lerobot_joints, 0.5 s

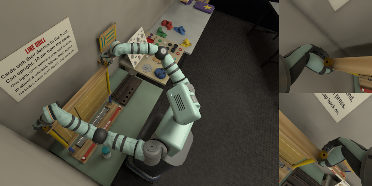R joints 114 45 -96 66 118 -76 64, 614 -127 627, -1 0 -100, 100 6 -1, 29, tips 14 17 105, 20 58 106, 6 60 105. L joints 75 26 26 65 30 -139 66, 584 431 629, 0 -1 -100, -73 -69 1, 30, tips 13 -17 105, 20 -59 105, 6 -60 105. Torso joints 448. Base. Camera 65 466 1481, 21 -51 -84, -85 -52 10
{"right_j1.pos": 114.0, "right_j2.pos": 45.2, "right_j3.pos": -95.5, "right_j4.pos": 65.8, "right_j5.pos": 117.7, "right_j6.pos": -75.9, "right_j7.pos": 63.8, "right_grip.pos": 37, "right_thumb_x.pos": 14.0, "right_thumb_y.pos": 17.0, "right_thumb_z.pos": 104.9, "right_index_x.pos": 20.3, "right_index_y.pos": 58.2, "right_index_z.pos": 105.7, "right_middle_x.pos": 6.4, "right_middle_y.pos": 59.9, "right_middle_z.pos": 105.0, "left_j1.pos": 75.1, "left_j2.pos": 26.2, "left_j3.pos": 25.7, "left_j4.pos": 65.4, "left_j5.pos": 30.4, "left_j6.pos": -138.6, "left_j7.pos": 66.2, "left_grip.pos": 38, "left_thumb_x.pos": 13.4, "left_thumb_y.pos": -16.7, "left_thumb_z.pos": 104.6, "left_index_x.pos": 20.3, "left_index_y.pos": -59.4, "left_index_z.pos": 105.1, "left_middle_x.pos": 5.6, "left_middle_y.pos": -60.0, "left_middle_z.pos": 105.2, "t1.pos": 448.4, "forward.pos": 0.0, "left.pos": 0.0, "turn_left.pos": 0.0}

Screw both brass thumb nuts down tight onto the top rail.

{"right_j1.pos": 101.1, "right_j2.pos": 42.4, "right_j3.pos": -72.1, "right_j4.pos": 47.9, "right_j5.pos": 138.2, "right_j6.pos": -85.5, "right_j7.pos": 0.4, "right_grip.pos": 31, "right_thumb_x.pos": 12.2, "right_thumb_y.pos": 18.9, "right_thumb_z.pos": 104.4, "right_index_x.pos": 19.2, "right_index_y.pos": 58.5, "right_index_z.pos": 105.2, "right_middle_x.pos": 5.5, "right_middle_y.pos": 58.6, "right_middle_z.pos": 105.0, "left_j1.pos": 90.0, "left_j2.pos": 24.7, "left_j3.pos": 29.3, "left_j4.pos": 33.2, "left_j5.pos": 2.3, "left_j6.pos": -142.1, "left_j7.pos": 114.5, "left_grip.pos": 19, "left_thumb_x.pos": 12.8, "left_thumb_y.pos": -21.9, "left_thumb_z.pos": 104.5, "left_index_x.pos": 20.1, "left_index_y.pos": -56.8, "left_index_z.pos": 105.1, "left_middle_x.pos": 5.6, "left_middle_y.pos": -57.1, "left_middle_z.pos": 105.1, "t1.pos": 448.0, "forward.pos": 0.0, "left.pos": 0.0, "turn_left.pos": 0.0}
